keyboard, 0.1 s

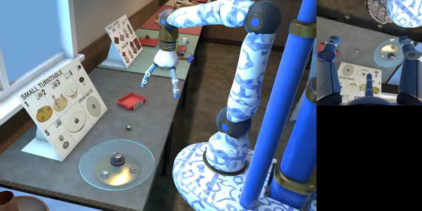R 54 482 976, 0 100 0, -49 0 -87, 142, tips 0 -82 147, 71 41 147, -71 41 147. Base. Camera 770, 3 51 86, 100 -6 0

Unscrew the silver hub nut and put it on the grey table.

> a3 f1 s4 e5 thumb 0 4 0 index -4 -2 0 middle 4 -2 0
